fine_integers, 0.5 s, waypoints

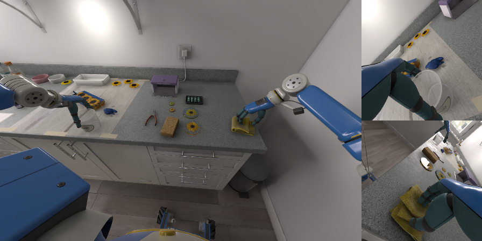R 596 -216 38, 0 -4 -100, -2 100 -4, 39, tips 15 20 124, 21 74 125, 4 74 125. L 442 542 76, 0 0 -100, -95 -31 0, 96, tips 15 12 123, 21 -106 124, 4 -106 125. Base. Head 12 45. Camera 132 18 461, 69 15 -71, 21 -98 0
59608,-21578,3850,-376,31380,-577,3935,1459,1968,12416,2083,7400,12514,433,7407,12496,44172,54189,7618,-25415,18442,27,9600,1533,1203,12305,2135,-10592,12415,407,-10614,12518,0,0,0,2090,7869

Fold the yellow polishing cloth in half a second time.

59364,-21134,2928,-377,31317,2200,3948,1478,1967,12418,2080,7321,12481,439,7387,12498,44177,54176,7624,-25414,18443,30,9600,1539,1218,12356,2128,-10588,12423,415,-10685,12542,9,-1,1,2087,7867
